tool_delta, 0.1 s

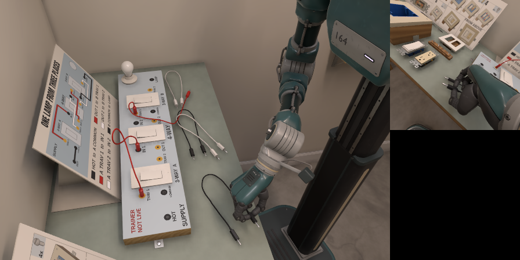R 145 741 401, 9 97 -22, -89 -2 -45, 0, tips 18 34 107, 19 55 108, 7 44 64, -10 41 57, -22 42 52. Base. Camera 787, 1 72 69, 100 -1 0

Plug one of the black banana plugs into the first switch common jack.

R494513466496490485499t500504498i501495498m500500500r500500500l500500500 B500500500
